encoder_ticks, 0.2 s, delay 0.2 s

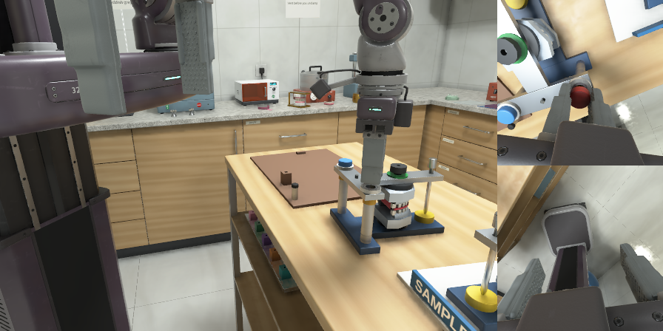R joints -8 6 8 135 0 31 8, 315 -152 1165, 0 0 -100, 0 -100 0, 94. L joints -2 39 24 97 0 21 3, 447 173 1000, 0 0 -100, 1 -100 0, 24. Torso joints 875. Base. Camera 489 -351 1187, -42 85 -33, 90 44 -3
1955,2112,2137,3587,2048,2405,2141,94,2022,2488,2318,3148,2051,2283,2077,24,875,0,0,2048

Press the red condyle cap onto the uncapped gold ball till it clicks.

1954,2112,2137,3587,2048,2405,2142,94,2021,2502,2323,3140,2050,2270,2078,0,875,0,0,2048
